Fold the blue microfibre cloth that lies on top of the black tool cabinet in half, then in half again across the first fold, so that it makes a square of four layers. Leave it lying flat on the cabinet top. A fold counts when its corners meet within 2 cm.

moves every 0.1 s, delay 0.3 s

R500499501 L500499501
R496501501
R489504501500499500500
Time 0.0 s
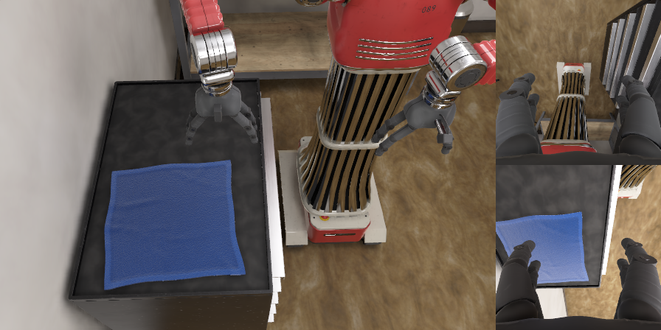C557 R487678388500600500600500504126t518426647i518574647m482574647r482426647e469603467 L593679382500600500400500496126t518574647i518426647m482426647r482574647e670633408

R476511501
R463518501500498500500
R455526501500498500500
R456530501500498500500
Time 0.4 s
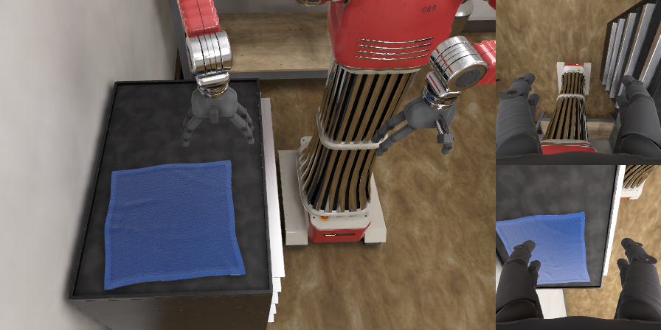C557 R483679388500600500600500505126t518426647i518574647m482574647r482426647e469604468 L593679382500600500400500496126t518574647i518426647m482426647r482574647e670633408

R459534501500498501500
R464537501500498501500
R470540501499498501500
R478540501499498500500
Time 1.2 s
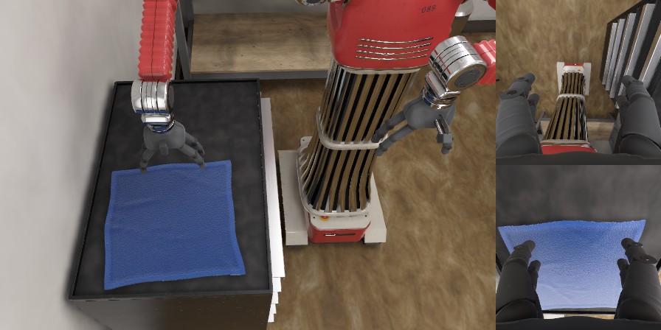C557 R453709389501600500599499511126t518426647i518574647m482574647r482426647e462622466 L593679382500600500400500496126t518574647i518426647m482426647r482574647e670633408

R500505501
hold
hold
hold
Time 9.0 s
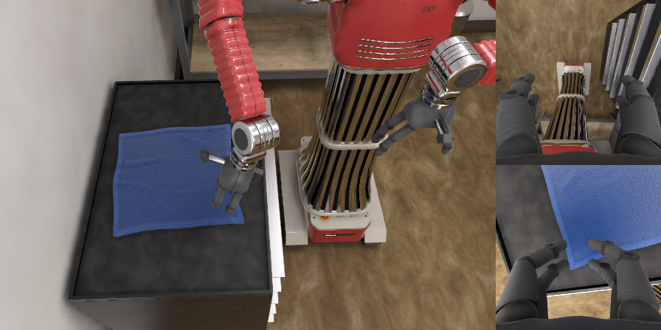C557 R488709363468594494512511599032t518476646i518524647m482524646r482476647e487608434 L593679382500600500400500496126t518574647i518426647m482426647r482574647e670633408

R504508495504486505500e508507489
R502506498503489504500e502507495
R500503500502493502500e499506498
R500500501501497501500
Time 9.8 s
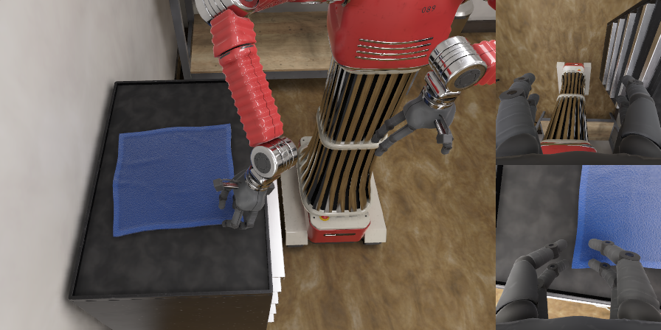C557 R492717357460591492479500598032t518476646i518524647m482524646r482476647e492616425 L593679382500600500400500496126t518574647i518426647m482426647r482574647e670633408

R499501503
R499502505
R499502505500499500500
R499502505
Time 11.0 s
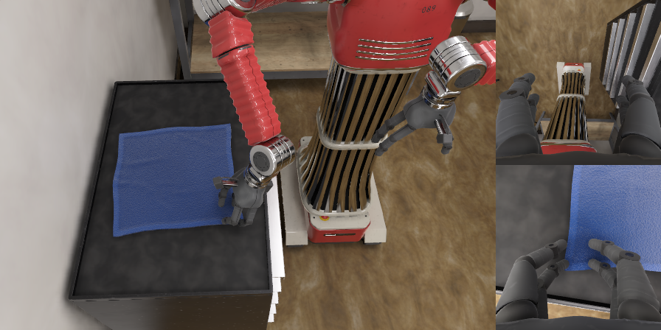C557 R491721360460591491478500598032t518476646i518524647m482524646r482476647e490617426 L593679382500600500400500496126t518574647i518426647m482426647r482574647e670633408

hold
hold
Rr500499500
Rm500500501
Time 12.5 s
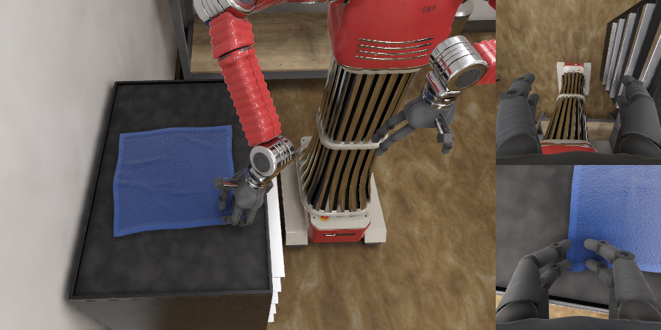C557 R491721360460591491477500597017t518483646i518516647m482519646r482481646e490617426 L593679382500600500400500496126t518574647i518426647m482426647r482574647e670633408

Rt500504501i500495500m500496501r500504501
Rt500504500i500495500
Rt500505500i500496500m500496500r500504500
Rt500506500i500495500m500494500r500506500
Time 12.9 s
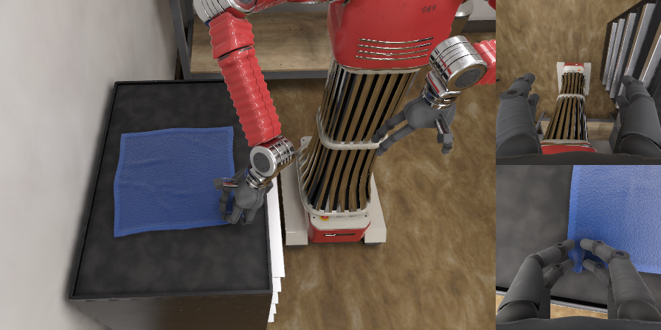C557 R491721360460591491477500597006t518488646i518510647m482515646r482486646e490617426 L593679382500600500400500496126t518574647i518426647m482426647r482574647e670633408

Ri500495500
R499499501t500506499i500494499m500499499r500507499
R499496502500501500500t500507497i500490496m500491497r500510496
R499487505t500519490i500474485m500476488r500524487
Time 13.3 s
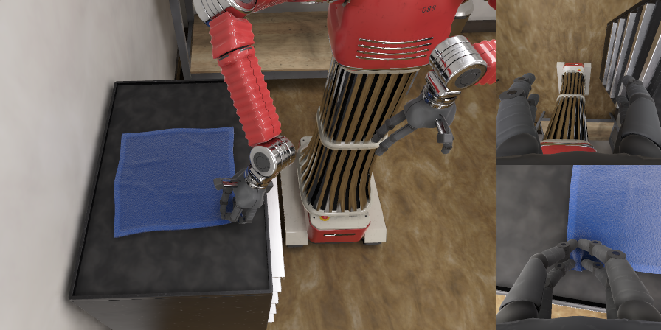C557 R491721360460591491477500597000t518493647i518507647m482512647r482487647e490617426 L593679382500600500400500496126t518574647i518426647m482426647r482574647e670633408

R499476508500501500500t500529481i500460470m500461475r500537474
R499468513500501500500t500535474i500453459m500455464r500545463
R498465518500502500500m500456465
R498465522
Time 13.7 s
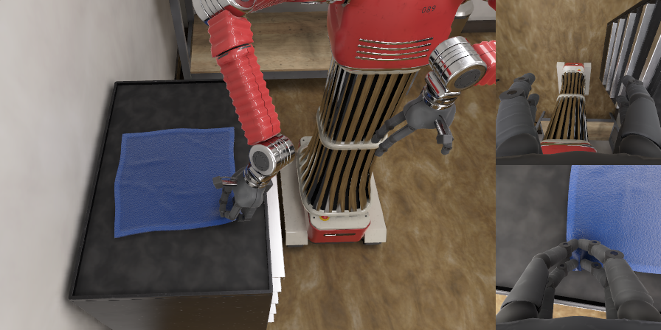C557 R491719360460591491478500598000t518495647i518506648m482509646r482491647e490616427 L593680382500600500400500496126t518574647i518426647m482426647r482574647e670633408

R497467525500501500500
R497471529500501500500
R497476533500502500500
R496482536e483494531
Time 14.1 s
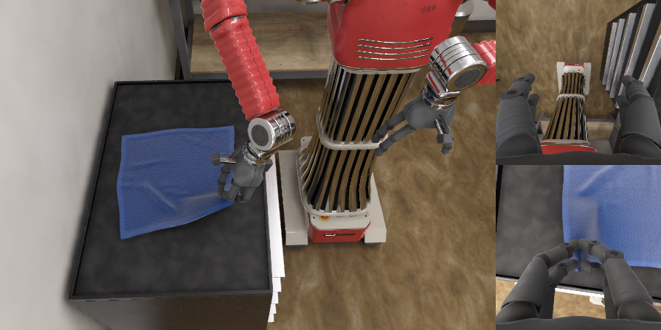C557 R490705367460591492480500598000t518497646i518506647m482508646r482492646e485607436 L593679382500600500400500496126t518574647i518426647m482426647r482574647e670633408

R496487539501502501500e481498532
R496493540
R496500540501502500500
R496507540
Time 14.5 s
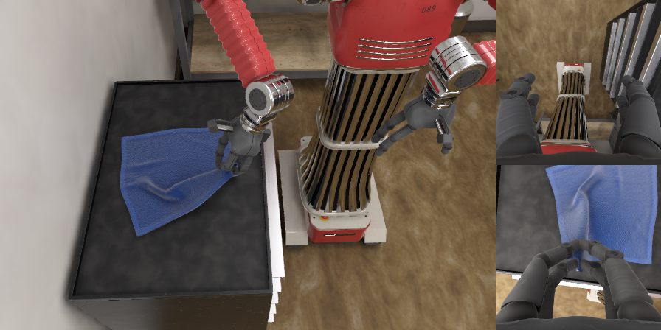C557 R489695381460591492482501598000t518497646i518506647m482508646r482492646e478602450 L593679382500600500400500496126t518574647i518426647m482426647r482574647e670633408

R496513539
R496518535500502500500
R497523531
R498527527
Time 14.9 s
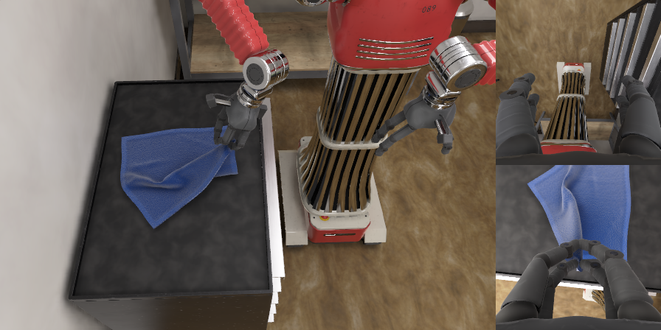C557 R487695398460591493484500599000t518497646i518506647m482508646r482492646e470605464 L593679382500600500400500496126t518574647i518426647m482426647r482574647e670633408

R498527522501501501500
R498524516501502500500
R499520512500502500500
R499515508
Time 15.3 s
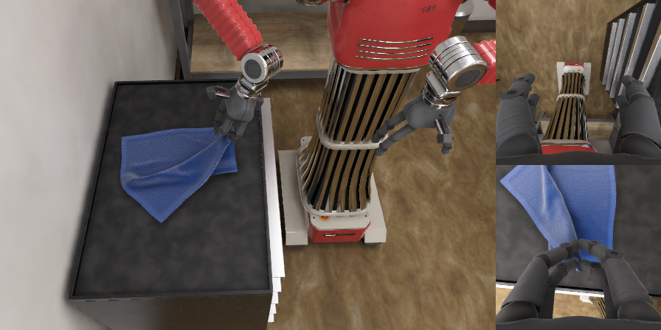C557 R485705412460591493485501599000t518497646i518506647m482508646r482492646e464611471 L593679382500600500400500496126t518574647i518426647m482426647r482574647e670633408

R500508505
R500503503
R500501501500501500500
hold
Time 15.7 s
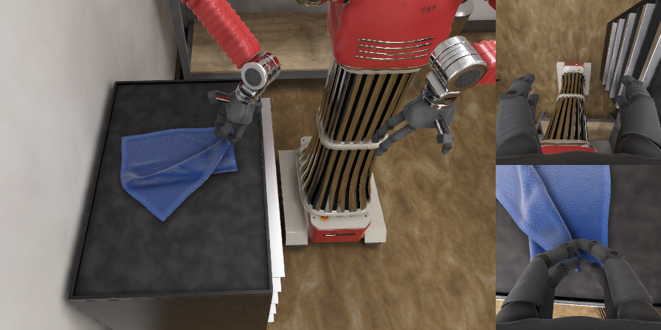C557 R485715417460591495488500599000t518497646i518506647m482508646r482492646e462616471 L593679382500600500400500496126t518574647i518426647m482426647r482574647e670633408

Rr500544464
hold
R502498503500499500500
R504498506
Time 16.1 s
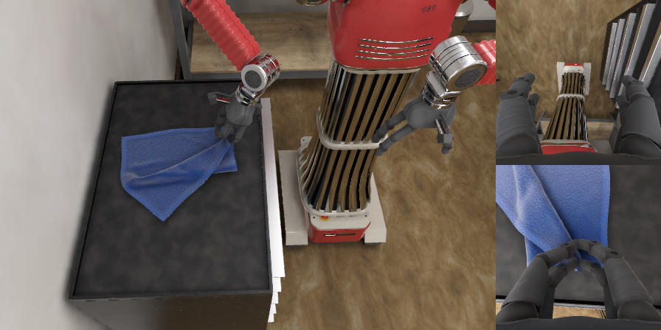C557 R485716417459591495488500599000t518497646i518506647m482508646r482492646e462617471 L593679382500600500400500496126t518574647i518426647m482426647r482574647e670633408

R504499506500499500500
R502499503
hold
hold
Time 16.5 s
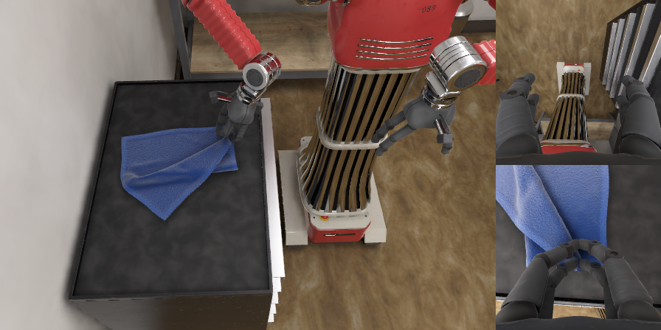C557 R486716419460591495487500599000t518497646i518506647m482508646r482492646e462617471 L593679382500600500400500496126t518574647i518426647m482426647r482574647e670633408

Rt500532476i500454461m500457466r500543465
R500498501t500520486i500467476m500469480r500531479
Rt500496497i500496494m500496496r500505495
Rt500481500i500517499m500514500r500486500
Rt500482501i500519501m500517501r500483501
Rt500486502m500518502r500482501
Ri500508501m500508501r500492501
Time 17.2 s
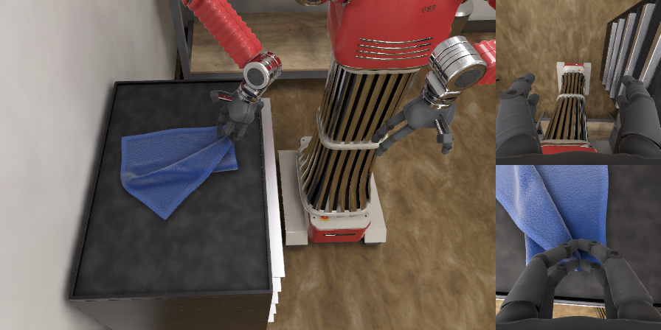C557 R486716419460591495487500599000t518494646i518505646m482508646r482491646e462617471 L593679382500600500400500496126t518574647i518426647m482426647r482574647e670633408

Rm500502500r500499500
Rm500499500
R500498501
R500497501m500499500
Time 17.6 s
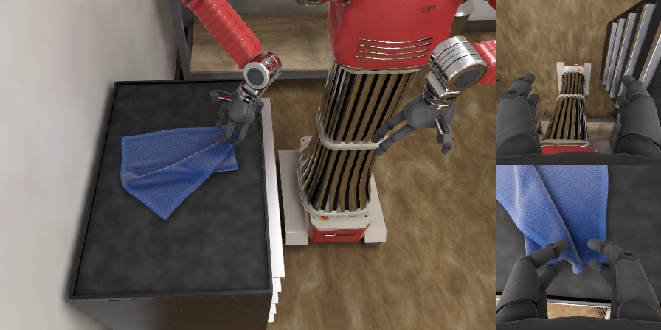C557 R486716419460591495487500599030t518477647i518523647m482526646r482474646e462617471 L593679382500600500400500496126t518574647i518426647m482426647r482574647e670633408

R500496501
R500496500
R500495500
R499491499
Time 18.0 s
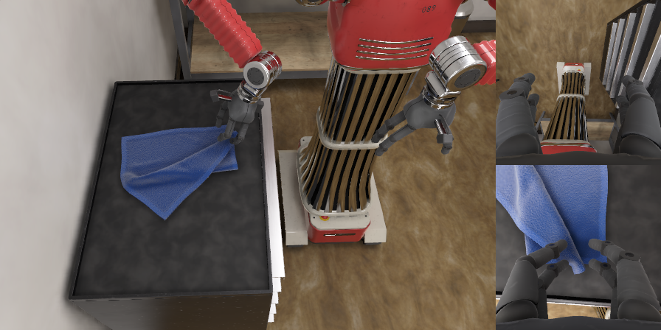C557 R486715419460591495487500599031t518476647i518524647m482525646r482476647e462616471 L593679382500600500400500496126t518574647i518426647m482426647r482574647e670633408

R495479494e505485506
R489469486
R484470477500498500500
R479477470500495499500
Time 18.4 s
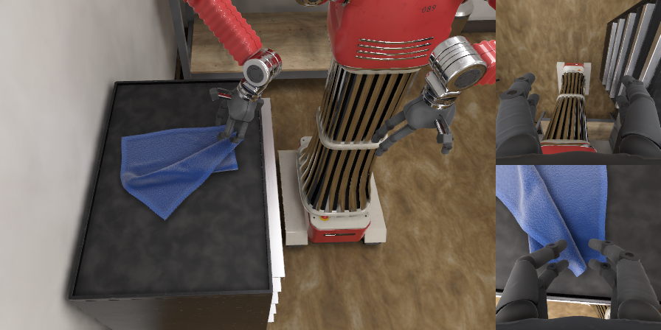C557 R486713418460591495487500599031t518476647i518524647m482524646r482476647e462615472 L593679382500600500400500496126t518574647i518426647m482426647r482574647e670633408

R476485466501492499500
R475489465500489499500
R475493465500488499500
R474495464500489500500
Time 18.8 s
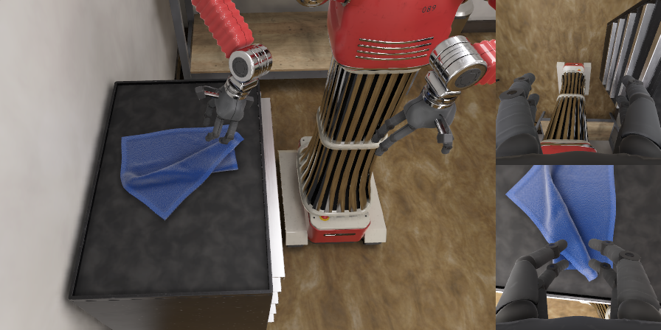C557 R478701407461592493482500598031t518476647i518524647m482524646r482476647e464609475 L593679382500600500400500496126t518574647i518426647m482426647r482574647e670633408

R475498465500489500500
R476499464499488500500
R476501463499488500500
R475503464499489500500
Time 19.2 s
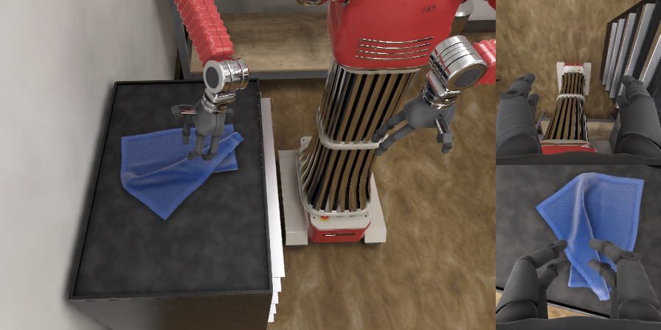C557 R467699392463592488466499594031t518476647i518524647m482524646r482476647e464612471 L593679382500600500400500496126t518574647i518426647m482426647r482574647e670633408

R475505464499489500500
R476508465499489501500
R477511466498488501500
R478513468498488501500
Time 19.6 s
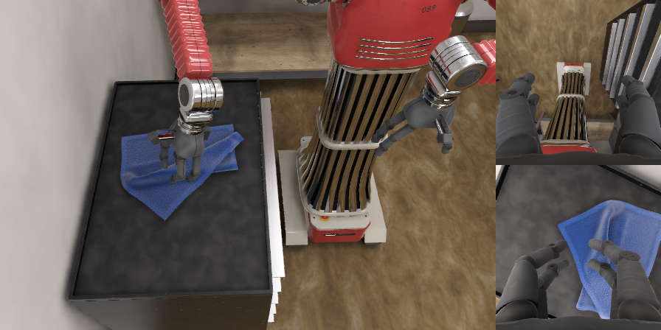C557 R457701375467593482451499587031t518476647i518524647m482524646r482476647e465615463 L593679382500600500400500496126t518574647i518426647m482426647r482574647e670633408

R482516474499489501500
R487518480499490501500
R493515488498491501500
R497510496498493500500
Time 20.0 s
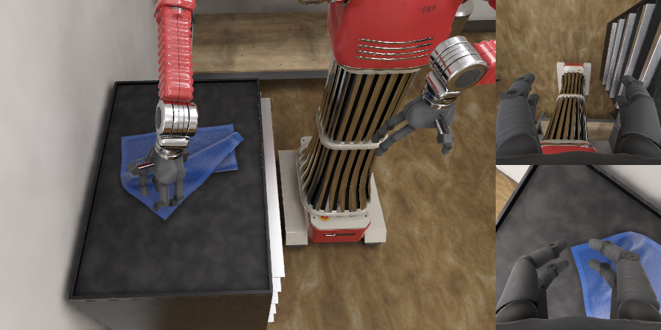C557 R447706360469592475437500577031t518476647i518524647m482524646r482476647e468619452 L593679382500600500400500496126t518574647i518426647m482426647r482574647e670633408

R499504501499497500500
hold
hold
hold
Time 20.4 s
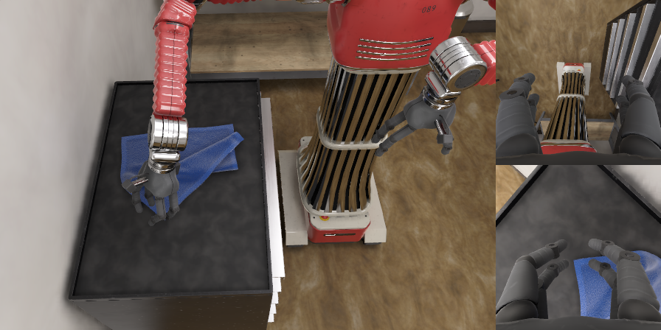C557 R444712356472591471428500570031t518476647i518524647m482524646r482476647e469624447 L593679382500600500400500496126t518574647i518426647m482426647r482574647e670633408

R498505508500497500500
R496511514500493500500
R496515512500492500500
R499514506500493500500
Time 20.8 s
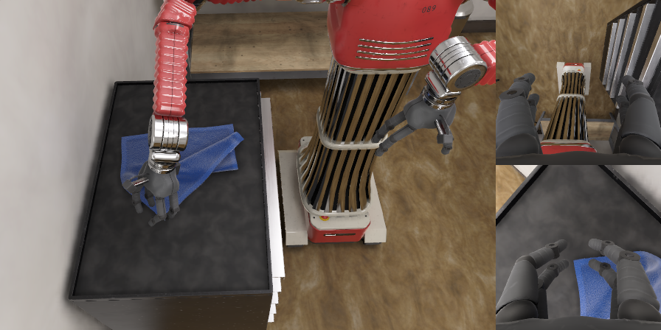C557 R444713356472591470428500569031t518476647i518524647m482524646r482476647e469624447 L593679382500600500400500496126t518574647i518426647m482426647r482574647e670633408

R500509502500496500500
hold
hold
hold
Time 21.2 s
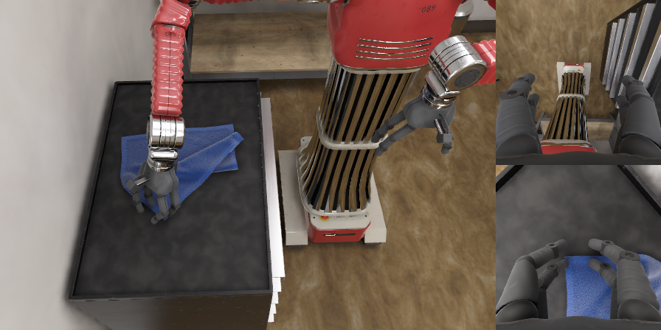C557 R443719360475591468421500561031t518476647i518524647m482524646r482476647e466627451 L593679382500600500400500496126t518574647i518426647m482426647r482574647e670633408

hold
hold
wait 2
R500499501
R500502501
